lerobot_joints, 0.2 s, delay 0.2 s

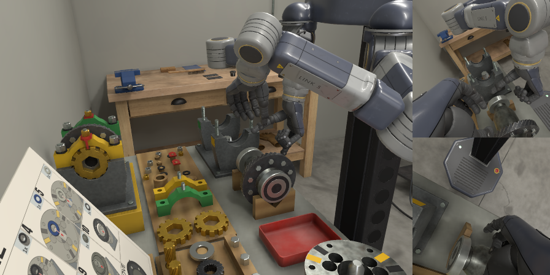R joints -12 87 -90 98 76 -94 -60, 334 92 131, 74 -10 -66, -65 14 -75, 72, tips 15 -12 123, 15 105 124, 7 43 74, -10 41 66, -22 39 59. L joints 52 79 -60 86 118 -103 -41, 410 186 253, -26 -7 -96, -2 100 -7, 29, tips 15 -25 124, 21 -69 125, 4 -69 125, -12 -70 122, -28 -72 110. Torso joints 594. Base. Camera 720 835 505, -25 -89 -39, -96 29 -5
{"right_j1.pos": -12.5, "right_j2.pos": 87.2, "right_j3.pos": -90.0, "right_j4.pos": 97.8, "right_j5.pos": 76.1, "right_j6.pos": -93.9, "right_j7.pos": -60.4, "right_grip.pos": 75, "right_thumb_x.pos": 15.4, "right_thumb_y.pos": -12.1, "right_thumb_z.pos": 122.7, "right_index_x.pos": 15.5, "right_index_y.pos": 105.4, "right_index_z.pos": 123.5, "right_middle_x.pos": 6.6, "right_middle_y.pos": 43.4, "right_middle_z.pos": 74.4, "right_ring_x.pos": -9.9, "right_ring_y.pos": 40.7, "right_ring_z.pos": 65.7, "right_little_x.pos": -21.7, "right_little_y.pos": 39.4, "right_little_z.pos": 59.1, "left_j1.pos": 51.7, "left_j2.pos": 78.6, "left_j3.pos": -60.5, "left_j4.pos": 85.8, "left_j5.pos": 118.3, "left_j6.pos": -103.0, "left_j7.pos": -41.0, "left_grip.pos": 31, "left_thumb_x.pos": 15.0, "left_thumb_y.pos": -24.5, "left_thumb_z.pos": 124.4, "left_index_x.pos": 21.1, "left_index_y.pos": -69.1, "left_index_z.pos": 125.5, "left_middle_x.pos": 4.0, "left_middle_y.pos": -68.9, "left_middle_z.pos": 125.3, "left_ring_x.pos": -12.3, "left_ring_y.pos": -70.2, "left_ring_z.pos": 121.5, "left_little_x.pos": -27.5, "left_little_y.pos": -72.0, "left_little_z.pos": 109.5, "t1.pos": 594.2, "forward.pos": 0.0, "left.pos": 0.0, "turn_left.pos": 0.0}

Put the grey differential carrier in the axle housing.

{"right_j1.pos": -15.0, "right_j2.pos": 88.4, "right_j3.pos": -94.1, "right_j4.pos": 99.3, "right_j5.pos": 72.9, "right_j6.pos": -89.6, "right_j7.pos": -67.3, "right_grip.pos": 75, "right_thumb_x.pos": 15.5, "right_thumb_y.pos": -12.3, "right_thumb_z.pos": 122.6, "right_index_x.pos": 15.7, "right_index_y.pos": 106.0, "right_index_z.pos": 123.8, "right_middle_x.pos": 6.6, "right_middle_y.pos": 43.4, "right_middle_z.pos": 73.6, "right_ring_x.pos": -9.9, "right_ring_y.pos": 40.7, "right_ring_z.pos": 65.7, "right_little_x.pos": -21.5, "right_little_y.pos": 39.3, "right_little_z.pos": 59.2, "left_j1.pos": 51.4, "left_j2.pos": 79.6, "left_j3.pos": -59.8, "left_j4.pos": 85.4, "left_j5.pos": 119.2, "left_j6.pos": -103.5, "left_j7.pos": -40.3, "left_grip.pos": 31, "left_thumb_x.pos": 15.0, "left_thumb_y.pos": -24.4, "left_thumb_z.pos": 124.4, "left_index_x.pos": 21.0, "left_index_y.pos": -69.2, "left_index_z.pos": 125.1, "left_middle_x.pos": 4.0, "left_middle_y.pos": -68.6, "left_middle_z.pos": 124.9, "left_ring_x.pos": -12.4, "left_ring_y.pos": -70.4, "left_ring_z.pos": 121.6, "left_little_x.pos": -27.4, "left_little_y.pos": -72.3, "left_little_z.pos": 109.5, "t1.pos": 586.0, "forward.pos": -0.1, "left.pos": 0.0, "turn_left.pos": 0.0}
